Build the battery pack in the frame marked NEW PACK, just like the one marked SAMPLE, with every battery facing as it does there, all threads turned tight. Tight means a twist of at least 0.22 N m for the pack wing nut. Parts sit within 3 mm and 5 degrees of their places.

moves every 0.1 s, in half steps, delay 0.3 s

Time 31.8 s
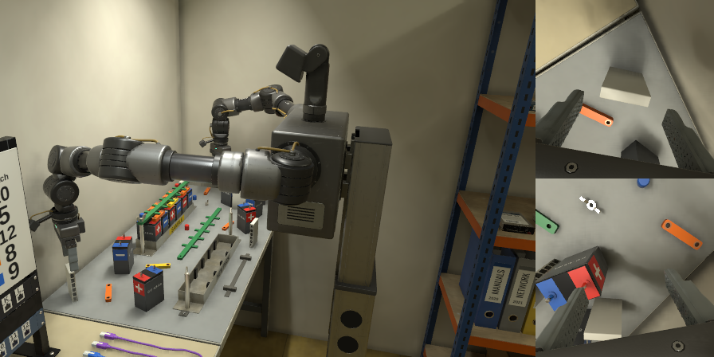C520 R451656694500600500447500584075e508567682 L368660500500600500441500581084e420575473

R528502469500590500500
R528504469498592500500e524498507
R526506469498592500500e522492505
R524504470500588500500
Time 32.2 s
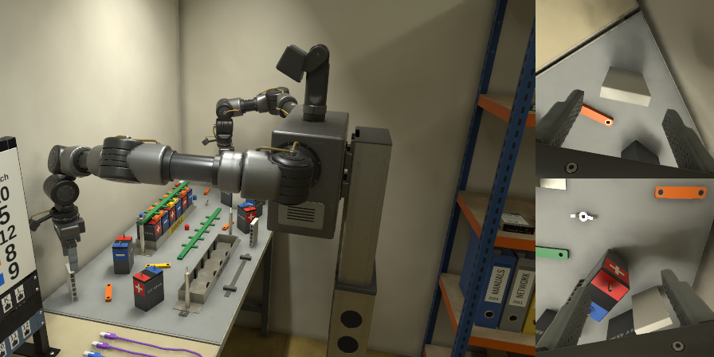C520 R456656689500600501500499600075e514570684 L368660500500600500441500581084e420575473

R524504472500580500500
R520504479500562500500
R513502487498542500500
R507502494500522500500
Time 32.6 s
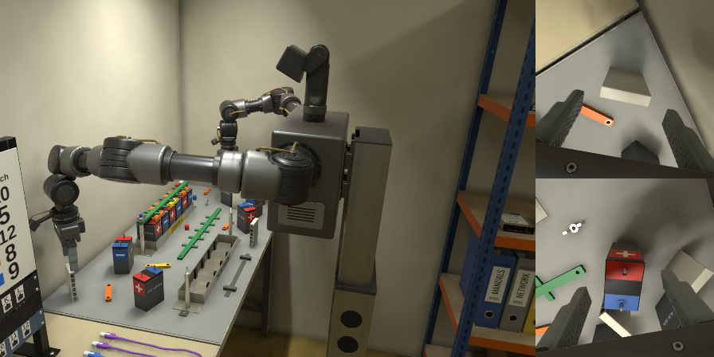C520 R460657683500600500554500584075e518569685 L368660500500600500441500581084e420575473

hold
hold
hold
R500520500
